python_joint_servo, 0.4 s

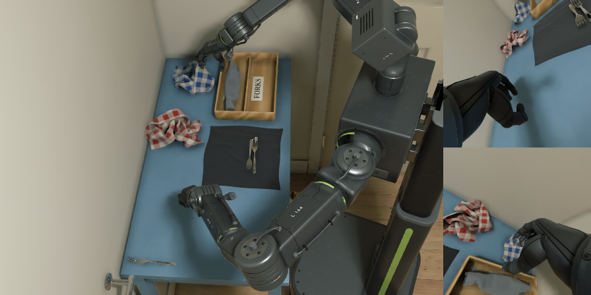R joints 114 34 -124 94 -107 48 -115, 617 -141 982, 0 0 -100, 100 9 0, 54, tips 13 6 105, 18 73 105, 3 73 105, -10 73 102, -23 75 92. L joints 98 75 -122 116 63 -32 14, 474 298 857, 7 12 -99, -80 60 2, 11, tips 14 -23 91, 15 -56 92, 6 -37 63, -8 -34 55, -18 -32 50. Torso joints 698. Base. Camera -14 917 2154, 31 -52 -79, -90 -42 -8
right.servo_j([1.987, 0.588, -2.163, 1.643, -1.861, 0.834, -1.999])
right.gripper.move(0.054)
right.move_thumb(0.013, 0.006, 0.105)
right.move_index(0.018, 0.073, 0.105)
right.move_middle(0.003, 0.073, 0.105)
right.move_ring(-0.010, 0.073, 0.102)
right.move_little(-0.023, 0.075, 0.092)
left.servo_j([1.703, 1.316, -2.133, 2.022, 1.100, -0.561, 0.243])
left.gripper.move(0.011)
left.move_thumb(0.014, -0.023, 0.091)
left.move_index(0.015, -0.056, 0.092)
left.move_middle(0.006, -0.037, 0.063)
left.move_ring(-0.008, -0.034, 0.055)
left.move_little(-0.018, -0.032, 0.050)
torso.move(0.698)
base.move(0.000, 0.000, 0.000)

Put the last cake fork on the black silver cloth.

right.move_thumb(0.013, 0.007, 0.105)
right.move_index(0.018, 0.072, 0.105)
right.move_little(-0.023, 0.074, 0.092)
left.servo_j([1.667, 1.380, -2.092, 1.756, 1.905, -0.539, -0.923])
